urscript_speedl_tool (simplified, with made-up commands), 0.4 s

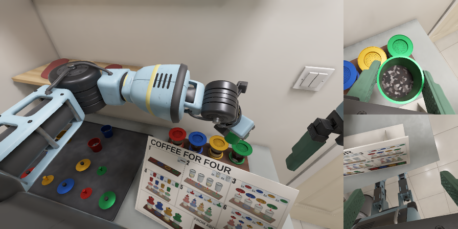R 255 206 102, 0 100 0, 92 0 -39, 110. L 209 330 319, 52 77 37, 57 0 -82, 58. Base. Head 15 40. Camera 620, 0 64 77, 100 0 0

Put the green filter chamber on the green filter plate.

right: speedl(in_tool([0.000, 0.000, 0.000, 0.00, 0.00, 0.00]), a=5)
right: rq_move(0)
left: speedl(in_tool([0.011, 0.036, 0.231, 0.22, -0.02, -0.25]), a=5)
left: rq_move(145)
set_base([0.000, 0.000, 0.000])
set_head([0.00, 0.00])
